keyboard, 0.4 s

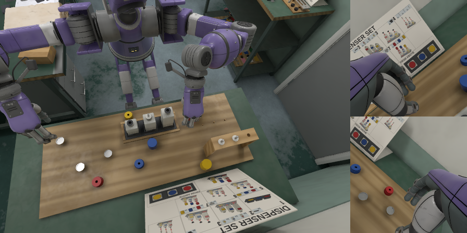R -368 527 192, 1 100 0, 43 0 -90, 50, tips 15 14 125, 24 79 125, 7 79 125, -10 40 66. L 78 558 258, -4 100 -1, -10 0 99, 19, tips 15 -30 124, 23 -64 125, 6 -64 125, -10 -40 66. Base. Camera 766, 6 90 42, 100 -7 0

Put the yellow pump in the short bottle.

L> d93 r7 s25 l1
